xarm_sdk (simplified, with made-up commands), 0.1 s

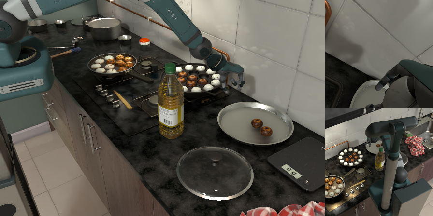R 764 -133 114, 14 -3 -99, 97 -20 15, 20, tips 15 22 124, 15 72 126, 7 44 74. Base. Camera 95 -955 708, 35 76 -55, 90 -43 -3
arm.set_servo_cartesian([764.4, -133.2, 114.4, 171.6, 0.2, 78.3])
arm.set_gripper_position(181)
arm.move_thumb(15.2, 22.2, 124.4)
arm.move_index(15.3, 71.6, 125.7)
arm.move_middle(6.7, 43.6, 73.8)
base.move(0.0, 0.0, 0.0)

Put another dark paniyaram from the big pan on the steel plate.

arm.set_servo_cartesian([759.5, -74.4, 115.1, 169.0, 0.1, 82.7])
arm.set_gripper_position(178)
arm.move_thumb(15.0, 21.6, 124.4)
arm.move_index(15.3, 71.4, 125.7)
arm.move_middle(6.6, 43.7, 73.9)
base.move(-0.1, 0.0, 0.0)
